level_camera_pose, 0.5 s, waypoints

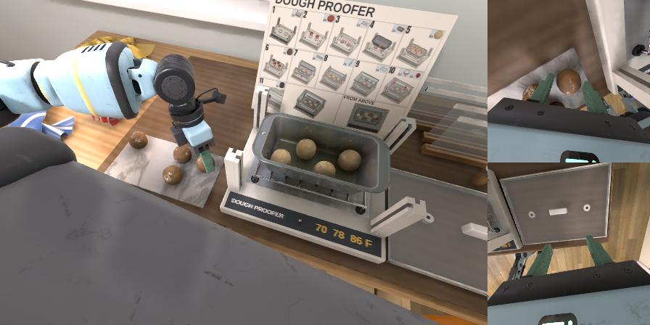R 510 289 65, 2 100 10, 97 0 -23, 66. L -98 457 308, 12 97 -20, 51 -23 -83, 56. Base. Head 24 57. Camera 503, 0 84 55, 100 0 0
R627572266502600510597500477066 L475614327512597480551477417056 B500500500 E500500

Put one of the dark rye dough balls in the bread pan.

L476615327512597480551477417053
